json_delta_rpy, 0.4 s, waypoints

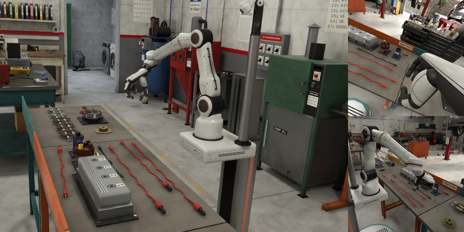R 345 -378 1133, 1 27 -96, 100 0 1, 22, tips 23 34 156, 24 93 156, 9 61 105, -14 57 93, -30 56 85. Base. Camera 1074 1602 1622, -43 -86 -26, -90 43 6

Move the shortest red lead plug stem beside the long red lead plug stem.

{"arm": {"position": {"x": 114.8, "y": 20.0, "z": -5.7}, "rotation": {"roll": 2.3, "pitch": -1.3, "yaw": -1.5}, "grip": 0.01, "thumb": {"thumb_x": 1.8, "thumb_y": 19.0, "thumb_z": -5.7}, "index": {"index_x": 2.9, "index_y": -14.5, "index_z": -5.8}, "middle": {"middle_x": 0.0, "middle_y": 0.1, "middle_z": -3.8}, "ring": {"ring_x": 0.4, "ring_y": 0.0, "ring_z": -3.7}, "little": {"little_x": 0.7, "little_y": -0.1, "little_z": -3.8}}}
